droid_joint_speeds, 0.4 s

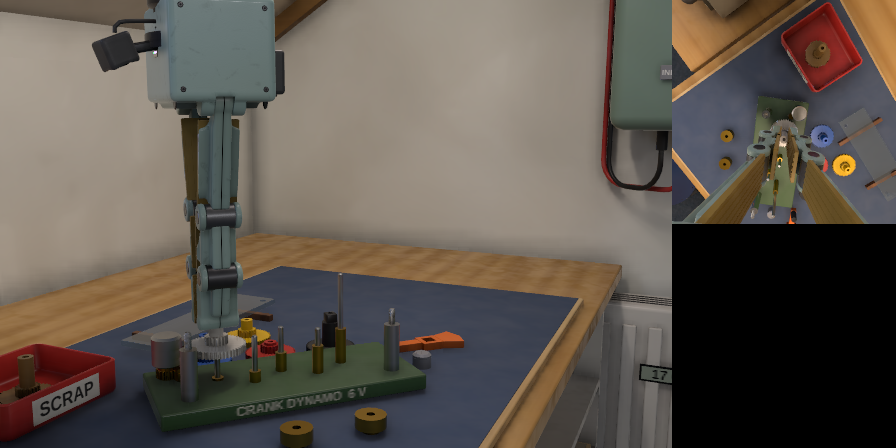R joints 5 53 82 0 45 127, 934 -74 97, 0 0 -100, 75 -66 0, 11. Torso joints 153. Camera 570 426 259, 44 -88 -16, -89 -45 0

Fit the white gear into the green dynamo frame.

[0.00, 0.03, 0.00, 0.00, -0.03, 0.00, 1.00, 0.000]
